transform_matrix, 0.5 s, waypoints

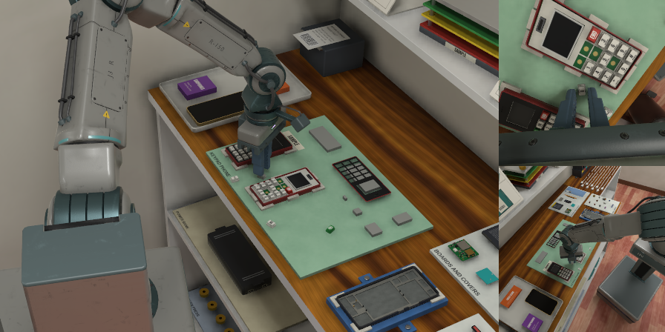R 434 -326 38, 0 0 -100, -75 66 0, 15. Base. Camera -818 -54 1094, 76 -15 -64, -19 -98 0
matrix: -0.662 -0.750 -0.002 0.434 -0.750 0.662 0.000 -0.326 0.001 0.001 -1.000 0.038; gripper: 0.015
base: 0.000 0.000 0.000

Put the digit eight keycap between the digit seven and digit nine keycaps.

matrix: -0.665 -0.747 0.000 0.434 -0.747 0.665 0.001 -0.325 0.000 0.001 -1.000 0.024
